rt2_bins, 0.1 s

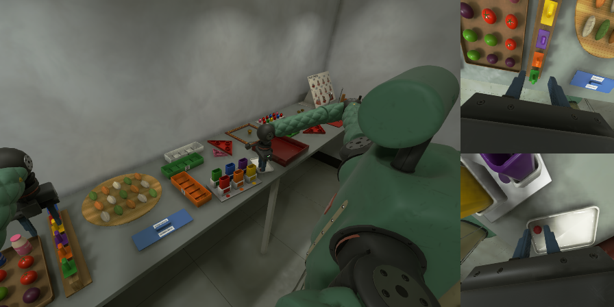R 478 -437 831, 0 0 -100, 68 -73 0, 26. L 869 351 1003, 0 0 -100, -37 -93 0, 46. Base. Camera 227 491 1515, 36 -76 -54, -90 -44 2

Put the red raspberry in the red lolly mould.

0 128 128 128 128 128 128 194 128 128 128 128 128 128 148 128 128 128
